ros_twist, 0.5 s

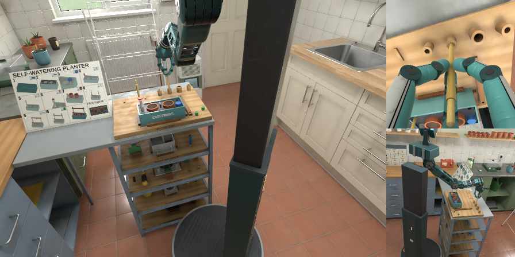R 477 -416 159, -1 0 -100, -100 6 1, 7, tips 0 -11 153, 11 6 154, -11 6 154. Base. Camera -188 588 661, 36 -71 -61, -90 -43 -4

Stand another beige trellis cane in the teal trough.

twist: {linear: {x: -0.001, y: 0.000, z: 0.031}, angular: {x: 0.00, y: 0.00, z: 0.00}}
gripper: {position: 0.000}
thumb: {thumb_x: 0.000, thumb_y: 0.023, thumb_z: -0.014}
index: {index_x: -0.031, index_y: -0.017, index_z: -0.021}
middle: {middle_x: 0.031, middle_y: -0.017, middle_z: -0.021}
cmd_vel: {linear: {x: 0.000, y: 0.000}, angular: {z: 0.000}}
